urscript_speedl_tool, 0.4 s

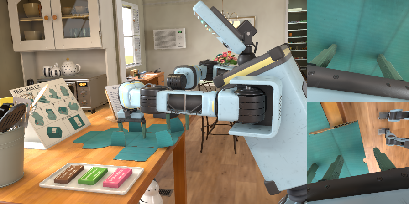R 93 401 1442, -1 100 -4, 95 0 -30, 74. L -116 439 1475, 4 99 13, -95 0 30, 100. Base. Camera 1365, -1 19 98, 100 5 0

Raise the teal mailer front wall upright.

speedl(in_tool([0.003, -0.032, 0.080, 0.00, 0.00, 0.00]), a=5) # right
rq_move(83) # right
speedl(in_tool([0.000, 0.000, 0.000, 0.00, 0.00, 0.00]), a=5) # left
rq_move(22) # left
set_base([0.000, 0.000, 0.000])
